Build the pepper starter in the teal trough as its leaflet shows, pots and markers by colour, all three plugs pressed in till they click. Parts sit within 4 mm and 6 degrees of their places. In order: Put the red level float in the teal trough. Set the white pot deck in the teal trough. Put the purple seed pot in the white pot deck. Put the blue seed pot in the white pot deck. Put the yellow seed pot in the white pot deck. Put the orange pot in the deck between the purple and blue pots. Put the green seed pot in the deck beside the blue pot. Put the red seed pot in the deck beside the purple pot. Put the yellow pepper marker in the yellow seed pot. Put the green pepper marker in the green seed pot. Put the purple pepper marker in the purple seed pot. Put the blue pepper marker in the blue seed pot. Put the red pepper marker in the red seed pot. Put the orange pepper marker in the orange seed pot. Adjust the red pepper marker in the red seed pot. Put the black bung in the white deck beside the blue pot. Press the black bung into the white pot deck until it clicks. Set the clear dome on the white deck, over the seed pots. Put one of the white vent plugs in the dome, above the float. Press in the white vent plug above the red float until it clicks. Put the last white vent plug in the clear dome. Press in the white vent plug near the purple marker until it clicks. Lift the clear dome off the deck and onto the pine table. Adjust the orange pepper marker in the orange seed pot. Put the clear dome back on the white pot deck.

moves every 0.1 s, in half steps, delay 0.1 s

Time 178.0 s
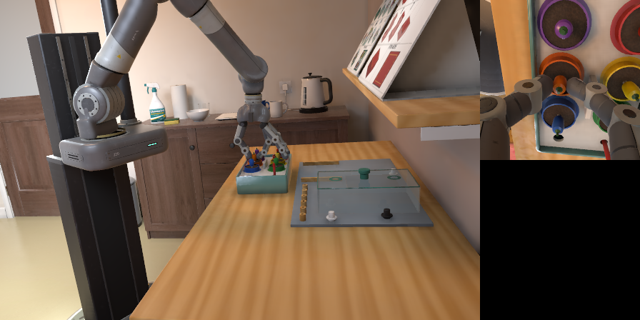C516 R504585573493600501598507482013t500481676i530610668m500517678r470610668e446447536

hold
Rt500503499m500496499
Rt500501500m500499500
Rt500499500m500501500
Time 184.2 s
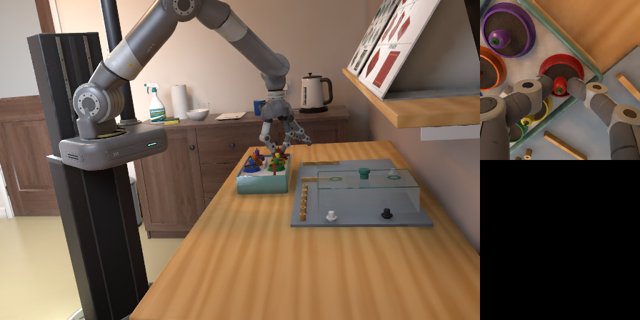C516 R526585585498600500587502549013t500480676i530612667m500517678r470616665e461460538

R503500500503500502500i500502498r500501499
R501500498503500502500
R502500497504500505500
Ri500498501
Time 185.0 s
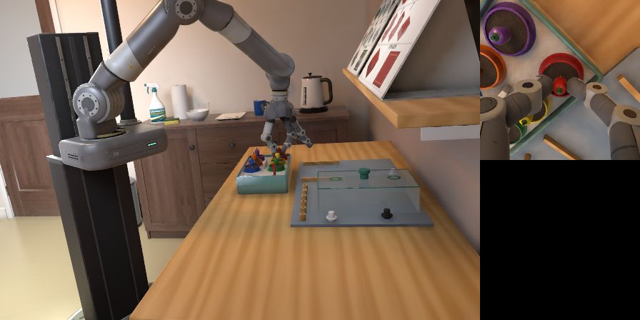C516 R527585585493600503587505550013t500480676i530611667m500517678r470613667e463463535

hold
Rt500502499m500498499r500502499
Rt500501500m500499500r500501500
Rt500498500m500502500
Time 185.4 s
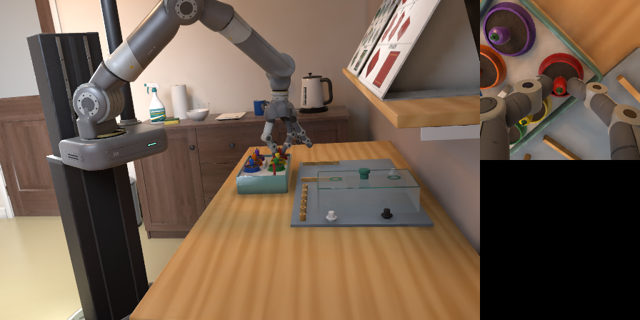C516 R527585585493600503587505550014t500480676i530611668m500517678r470614666e463463535

Rt500497500m500503500
Rt500495500m500504500
hold
Ri500507495r500506495
Rt500499500i500510492r500507495
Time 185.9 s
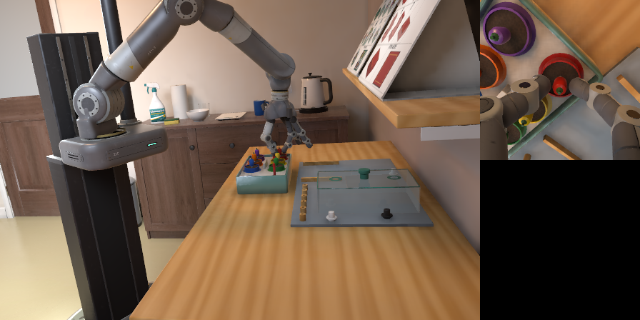C516 R527585585493600503587505550022t500476676i530611668m500521678r470612667e463463535

Ri500511491r500509492
Ri500508493r500509493
Ri500505496r500507494
Ri500503498
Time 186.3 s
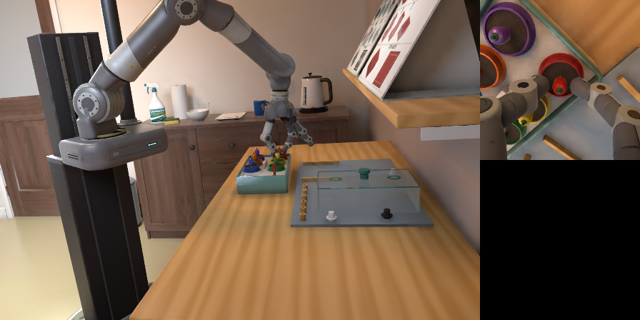C516 R527585585493600503587505550023t500475676i530621660m500522678r470620661e463463535

Rr500502498
R498494499
R498482499
R500470500
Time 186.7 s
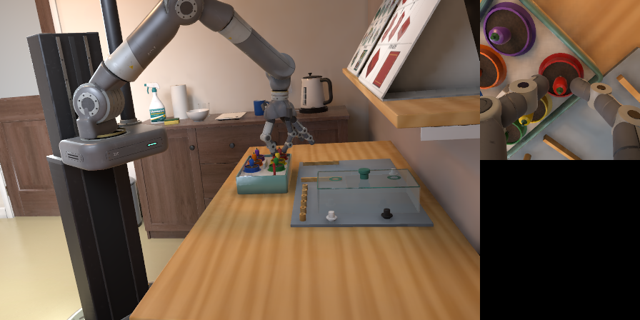C516 R527584585493600503587505550023t500475676i530625657m500522678r470624657e462462535

R500464500
R505466486502502501500t500499500m500502500
R511474463504508501500
R519486436506512502500
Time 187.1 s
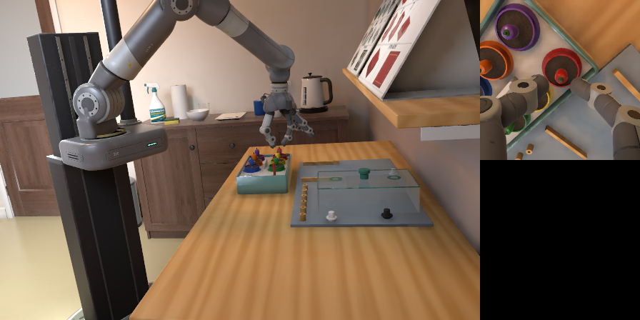C516 R527577584493600504587505549023t500475676i530624657m500522678r470625657e460459534

R526496414510516503500
R530502402513522503500
R530504395515524504500
R532502396515526504500e496524426
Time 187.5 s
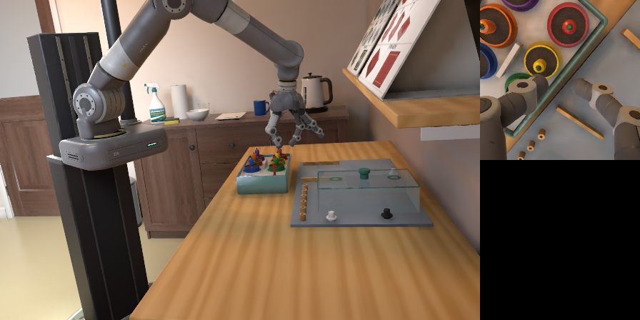C516 R533576564492599513593502536026t500475676i530624657m500524678r470625657e458461520

R532502396516528502500e493526424
R529504396519530502500e489524429
R528502398518530499500
R529502399520530497500
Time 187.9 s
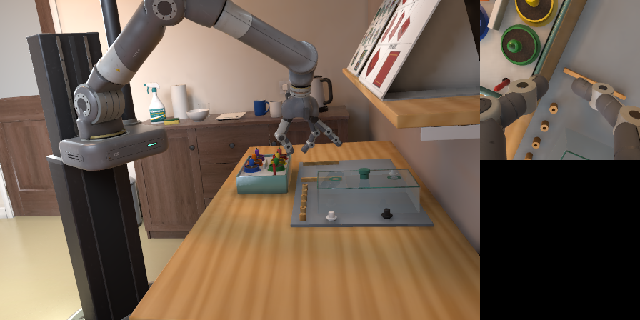C516 R540576541495596528599501515026t500475676i530624657m500524678r470625657e456466504

R528502401520532497500
R528504401518532496500
R527504402518532493500
R526502404518532493500
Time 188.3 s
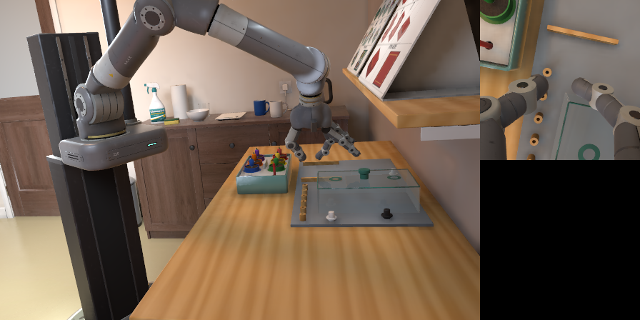C516 R546577522504592540600498494026t500475676i530624657m500524678r470625657e454471494

R527502402516532492500
R529504403514532491500
R528504401516532489500
R529506399516530489500
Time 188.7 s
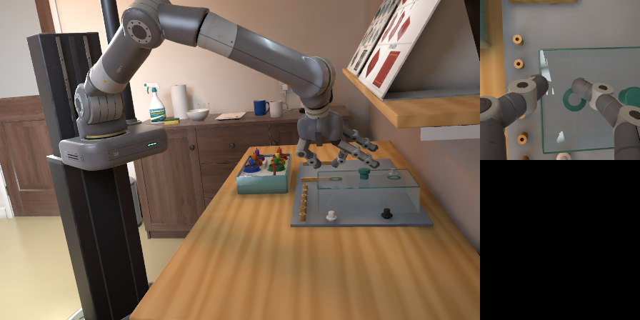C516 R552577500520585548595495469026t500475676i530624657m500524678r470625657e449479482

R533508402514530488500
R539510406511530489500
R543514407511528489500
R553522417510524487500
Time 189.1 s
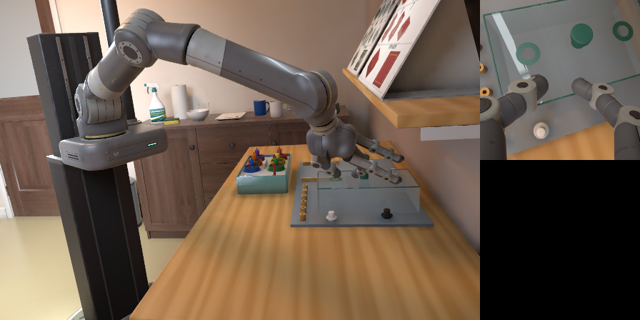C516 R560578478538577551585493448026t500475676i530624657m500524678r470625657e447489473

R567532433509522489500
R570540465506518492500
R560546501501510496500
R541544516
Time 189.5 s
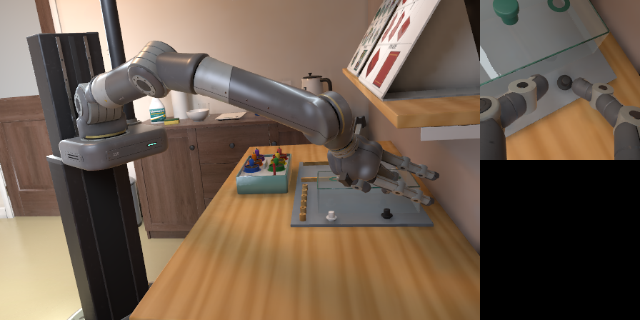C516 R574585464551571549575492434026t500475676i530624657m500524678r470625657e454507472

R520538513
R505526504
hold
R500500503
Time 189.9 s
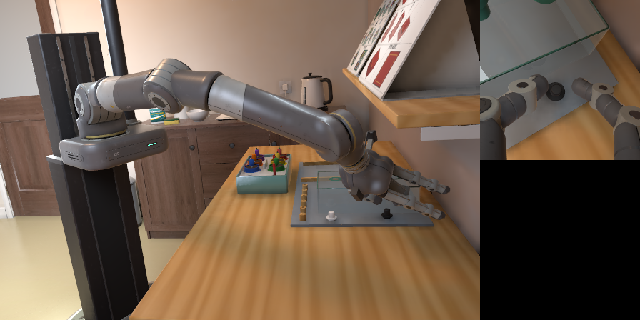C516 R579593465552571548574491433026t500475676i530624657m500524678r470625657e458515475

hold
hold
hold
hold
hold
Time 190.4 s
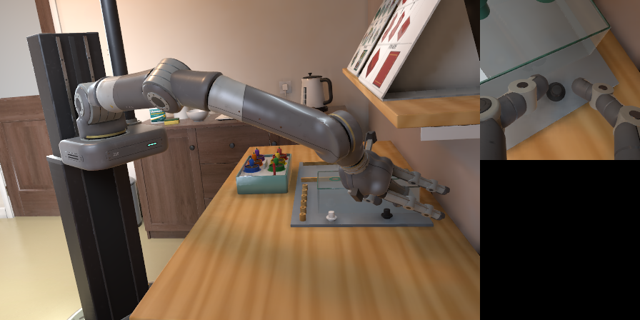C516 R579593466552571548574490433026t500475676i530624657m500524678r470625657e458515474

R500498503
hold
R500500500
hold
R500502500
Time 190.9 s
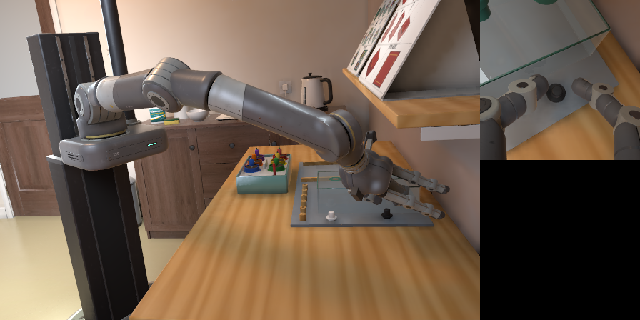C516 R579593466552571548574490433026t500475676i530624657m500524678r470625657e458515474

R499510502
R499522502t500501500m500498500
R499528502t500503499i500499501m500496499r500497503
R500526500t500501500i500500499m500499500r500501500
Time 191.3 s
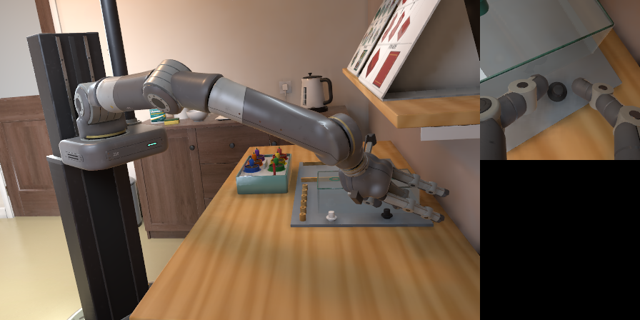C516 R579596466552571548574490433026t500475676i530624657m500523678r470625657e458516474

R500514500t500501500m500499500
R500504500i500502498r500501499
Ri500503497
Rt500504500m500496500
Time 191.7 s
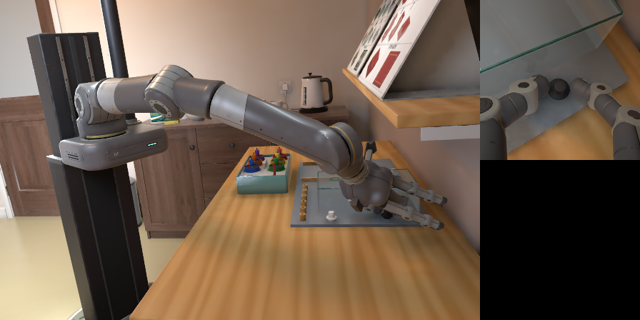C516 R579599466552571548574490433022t500476676i530621660m500521678r470624658e459519475

Rt500505500m500495500
Rt500505500m500495500
Rt500505500m500495500
Rt500501500m500498500
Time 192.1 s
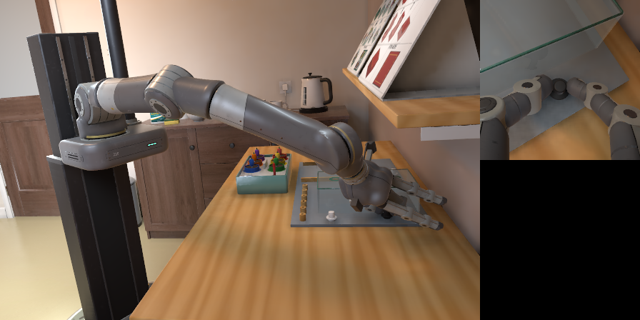C516 R579599466552571548574490433013t500480676i530620661m500517678r470623659e459519475

Rt500502499i500503498m500497498r500499500
Rt500503499i500501499m500495498r500498501
Rm500496499r500498501
Ri500498501r500501499
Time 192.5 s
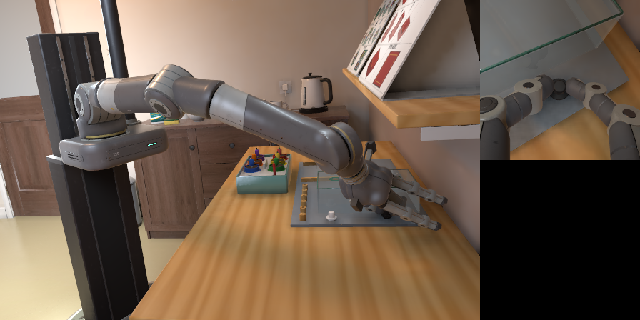C516 R579599466552571548574490433011t500481676i530621660m500516678r470617664e459519475

Ri500496503
Ri500495504r500504497
R500498500
R500486500
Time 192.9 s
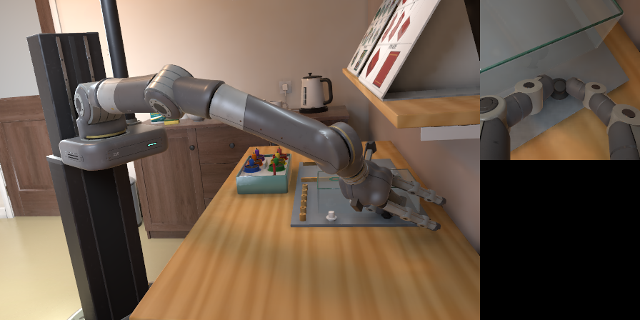C516 R579599466552571548574490433011t500481676i530617663m500516678r470617664e459519475

R498470499
R487452490
R471442485e464450475
R447442490e440428464
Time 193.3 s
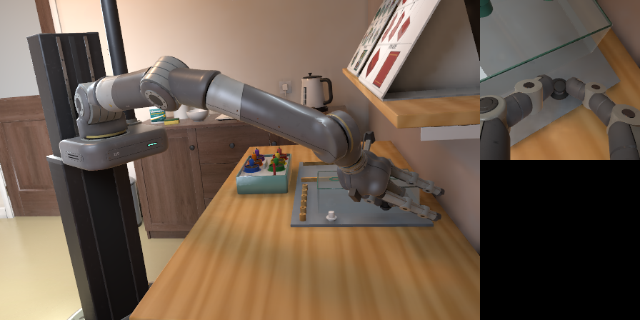C516 R576590465553571547574490433011t500481676i530616664m500516678r470619662e455511472

R426448501
R417458522502498501500
R416468544502496501500
R418478561502494501500
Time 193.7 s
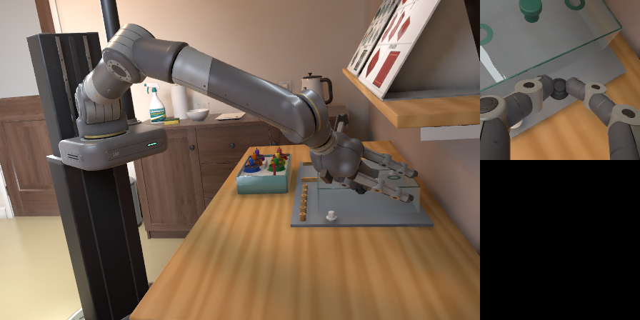C516 R561581468553570548574490433011t500481676i530616664m500516678r470619662e442496466

R419484569502494501500
R423490574502494501500
R426492577502494501500
R429494579500494500500
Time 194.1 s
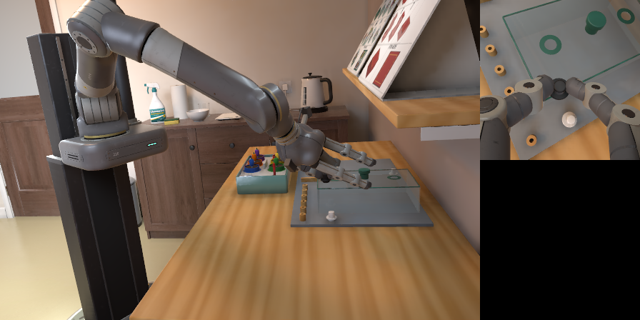C516 R542578485551570550576490436011t500481676i530616664m500516678r470619662e423477465

R431496583502494501500
R433498585502494501500
R434500583502494501500
R434500583502494501500
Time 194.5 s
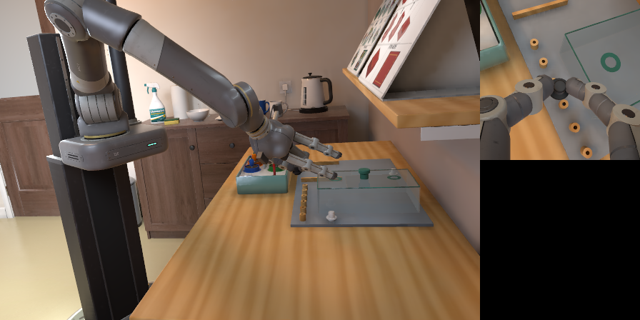C516 R528577501549571551578490438011t500481676i530616664m500516678r470619662e416470467

R434500586
R434498586502496501500
R433498585500494500500
R434504583500494500500
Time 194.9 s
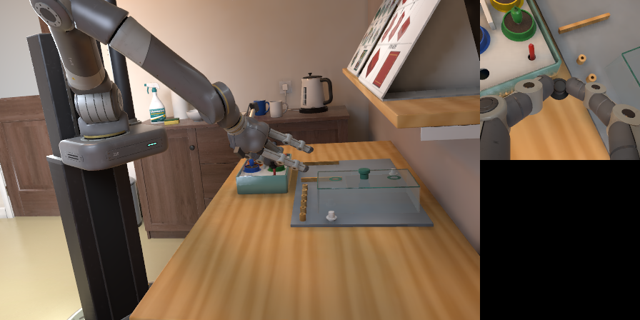C516 R514577520548571552580490441011t500481676i530616664m500516678r470620662e408464469

R434510583502496501500
R441520573502496501500
R453534558
R472538537
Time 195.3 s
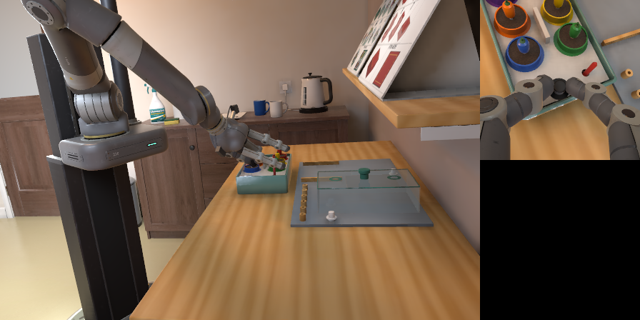C516 R500580538546571554581490443011t500481676i530616664m500516678r470619662e403463470

R488534516
R496522505
hold
hold
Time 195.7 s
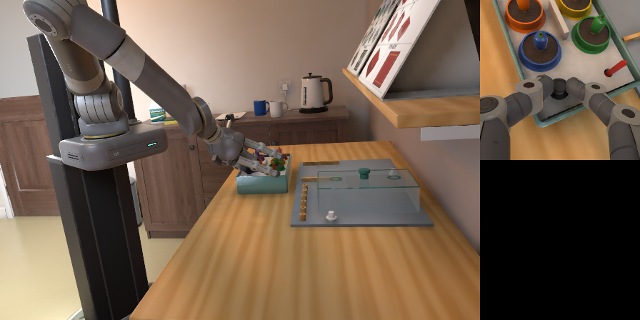C516 R497587541546570554582490443011t500481676i530616664m500516678r470619662e406469465

R500500500500498503500
R501502498499498504500
R503502500499500504500
R500502500501500506500
